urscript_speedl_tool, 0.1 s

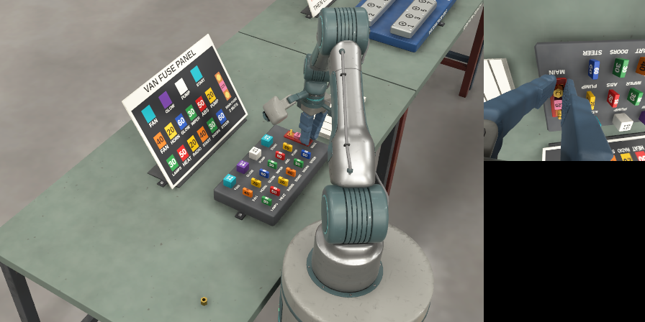R 200 1277 1519, -7 100 -7, -77 -10 -63, 15. Base. Camera 1346, 0 67 74, 100 0 0

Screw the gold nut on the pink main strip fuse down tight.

speedl(in_tool([0.000, 0.000, 0.000, -0.02, -0.02, 0.02]), a=5)
rq_move(230)
set_base([0.000, 0.000, 0.00])
